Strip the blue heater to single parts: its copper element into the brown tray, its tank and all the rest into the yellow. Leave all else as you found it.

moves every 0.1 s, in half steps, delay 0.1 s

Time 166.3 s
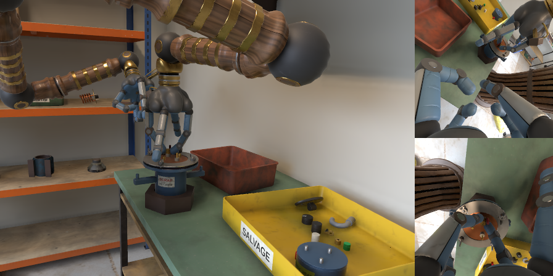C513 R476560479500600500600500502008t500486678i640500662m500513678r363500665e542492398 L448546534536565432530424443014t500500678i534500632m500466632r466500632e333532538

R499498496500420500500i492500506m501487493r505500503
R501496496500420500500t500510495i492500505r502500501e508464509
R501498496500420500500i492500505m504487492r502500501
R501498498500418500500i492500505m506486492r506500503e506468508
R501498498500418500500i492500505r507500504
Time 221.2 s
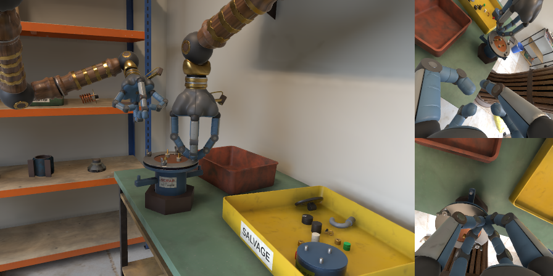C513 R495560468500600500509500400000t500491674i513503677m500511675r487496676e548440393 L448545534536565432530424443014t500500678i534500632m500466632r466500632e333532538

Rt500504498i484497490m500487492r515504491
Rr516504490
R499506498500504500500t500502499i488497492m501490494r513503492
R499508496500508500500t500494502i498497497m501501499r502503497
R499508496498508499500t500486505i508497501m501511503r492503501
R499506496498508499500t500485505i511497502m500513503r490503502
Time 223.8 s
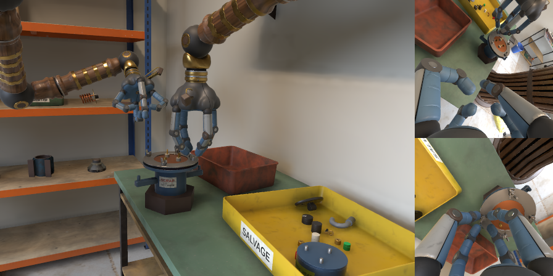C513 R495556468500600500457500591028t500476679i524500679m500524679r476500679e550446389 L448545534536565433530424443014t500500678i534500632m500466632r466500632e333532538

R499498498500596500500e500516500
R499498498500596500500
R499498498500596500500e504516495
R501500496500596500500
R499500496500596500500e501518498
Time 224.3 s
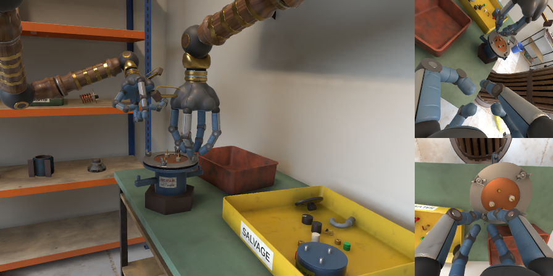C513 R495556468500600500546500589028t500476679i524500679m500524679r476500679e551450387 L448545534536565432530424443014t500500678i534500632m500466632r466500632e333531538

R499500498500596500500
R501498498500596500500e502520494
R501498498500596500500
R499500496500594500500e502520494
R499506496500576500500
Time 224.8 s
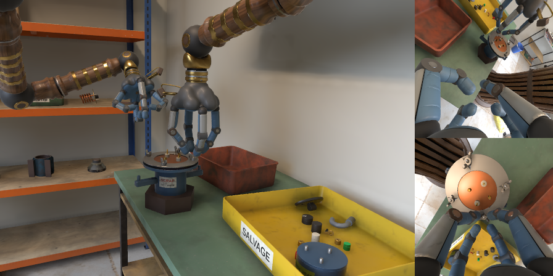C513 R495556468500600500598501518028t500476679i524500679m500524679r476500679e551455386 L448545534536565433530424443014t500500678i534500632m500466632r466500632e333532538

R499516498501540498500
R499522498501514498500
R499522498
R499514498
R499506498
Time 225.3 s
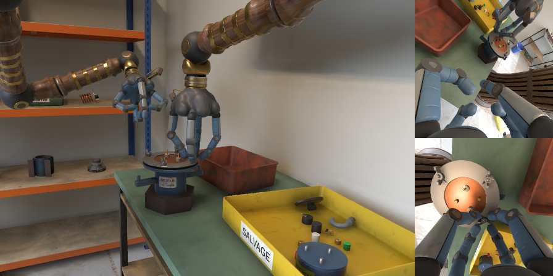C513 R495561468500600500600500490028t500476679i524500679m500524679r476500679e551460386 L448545534536565432530424443014t500500678i534500632m500466632r466500632e333532538

R499502496
hold
hold
R501502496499498502500t500506499i496500500m500495500r504500500e499494504
R501500498499496502500e499498502
Ri496500501m500495500r504500501e499504502
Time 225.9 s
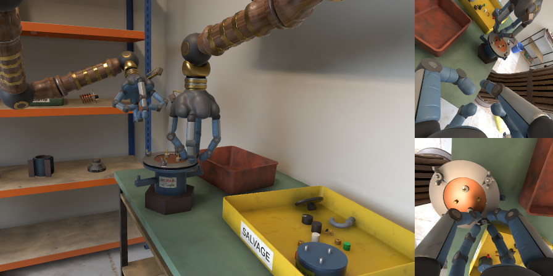C513 R495561468500600500600500491024t500479679i522500679m500522679r478500679e551459386 L448545534536565432530424443014t500500678i534500632m500466632r466500632e333532538

R499500496500494500500t500504500i496500500m500495499r505500500
R499500496500480500500i496500500r505500500
R499502496500464500500t500502499i496500498m500495498r504500498e501490504
R501500496500440500500t500505496i492500495m500491495r508500495
R501500496500416500500t500508495i488500493m500485492r511500493e500480506
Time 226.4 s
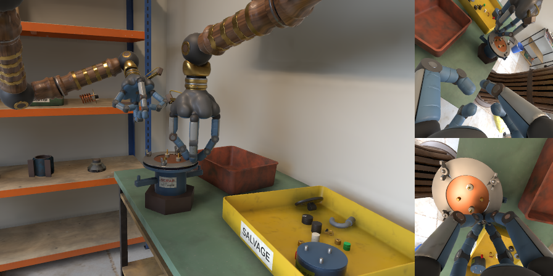C513 R495561468500600500599500512014t500484678i516500678m500517679r484500678e551457387 L448546534536565433530424443014t500500678i534500632m500466632r466500632e333533539

R501500496502406501500i490500494r510500494
R499498496502406501500m501488494e498478508
R499498496500406500500m501489494
R499498498500406500500m501488493e497480512
R499498498500406500500
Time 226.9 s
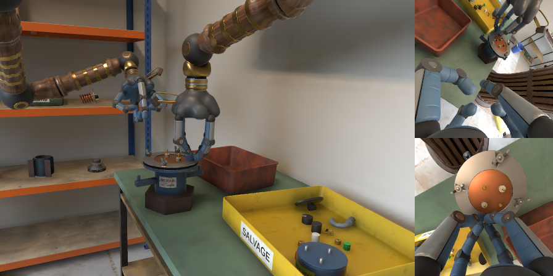C513 R495561468500600500554500584010t500486677i514499676m500515678r486500676e550452389 L448545534536565433530424443014t500500678i534500632m500466632r466500632e333532538

R499500498500406500500e496480513
R499498496500406500500
R499498496500406500500e498486506
R499500498500406500500i492502496e497482510
R499500498500406500500
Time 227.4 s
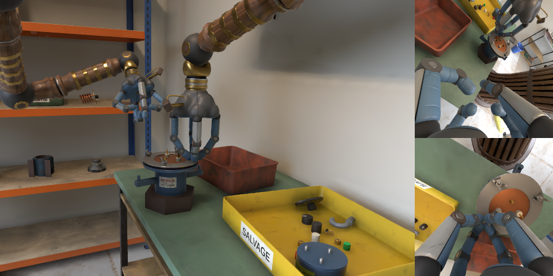C513 R495561468500600500468500595010t500486677i514499676m499515677r486500676e549446391 L448545534536565432530424443014t500500678i534500632m500466632r466500632e333532538

R499498496502406501500e496488507
R499498496502406501500
R499500496500406500500e495488511
R499500498500406500500
R499500498500406500500e498488508
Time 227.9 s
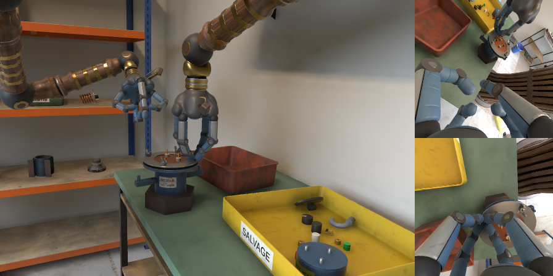C513 R495561468500600500406500535010t500486677i514500676m499515677r486500676e549443392 L448546534536565432530424443014t500500678i534500632m500466632r466500632e333532538

R499500496500406500500
R499500496500406500500e495486511
R499500496502408501500
R499500496502408501500i493501496r510500494e496492505
R499500496500406500500
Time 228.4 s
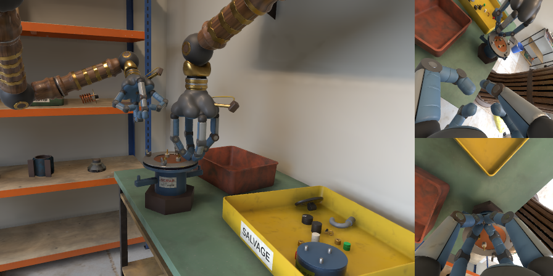C513 R495561468499600500414500449010t500486677i514500677m499514677r486499676e548439394 L448546534536565432530424443014t500500678i534500632m500466632r466500632e333532538

R499500496500406500500e495492511
R499500496500406500500
R499500496500406500500e495490509
R499500496502406501500
R499500496502430501500
